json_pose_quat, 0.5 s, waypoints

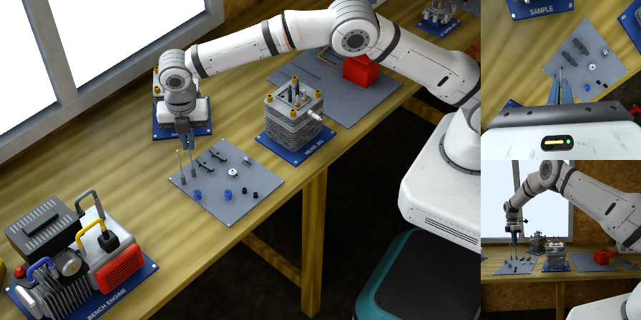R 611 409 117, 0 0 -100, -82 -58 0, 4. Base. Camera -150 1203 1247, 41 -53 -74, -83 -56 -6
{"arm": {"position": [0.611, 0.409, 0.117], "rotation": [0.001, 0.888, -0.459, 0.000], "gripper": 0.004}, "base": [0.000, 0.000, 0.000]}

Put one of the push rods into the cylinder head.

{"arm": {"position": [0.601, 0.386, 0.175], "rotation": [0.000, 0.895, -0.446, 0.001], "gripper": 0.000}}
